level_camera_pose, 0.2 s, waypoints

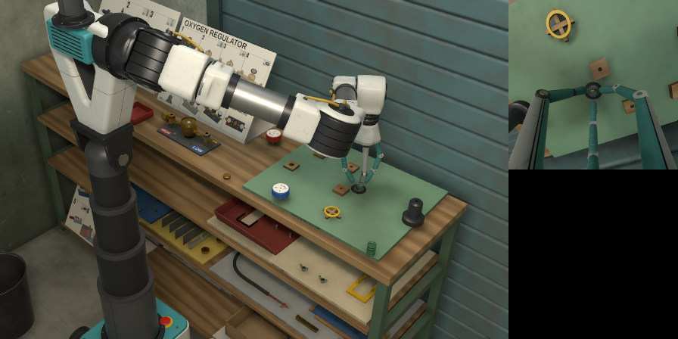R 304 1081 1432, 0 100 0, 6 0 100, 28, tips 0 -20 199, 18 11 199, -18 10 199. Base. Camera 1971, 0 59 81, 100 -1 0
R576770608500600500506500600028t500500500i500500500m500500500 B500500500

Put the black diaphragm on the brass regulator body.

R576773608500600500506500600028
